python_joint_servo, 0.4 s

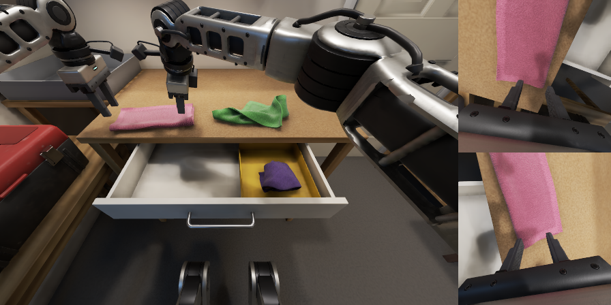R joints 100 -12 -91 48 -90 75 -35, 552 146 184, 30 21 -93, 94 8 32, 45. L joints 92 50 -76 72 86 -104 -62, 527 355 184, 2 1 -100, -99 -11 -2, 45. Torso joints 221. Base. Head 0 47. Camera 120 0 423, 68 0 -73, 0 -100 0
right.servo_j([1.746, -0.218, -1.588, 0.839, -1.576, 1.308, -0.606])
right.gripper.move(0.045)
left.servo_j([1.613, 0.868, -1.331, 1.252, 1.492, -1.823, -1.082])
left.gripper.move(0.045)
torso.move(0.221)
base.move(0.000, 0.000, 0.000)
head.move(0.000, 0.821)

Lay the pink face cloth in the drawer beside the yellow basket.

right.servo_j([1.758, -0.243, -1.574, 0.817, -1.524, 1.406, -0.612])
left.servo_j([1.604, 0.904, -1.318, 1.320, 1.516, -1.846, -1.045])
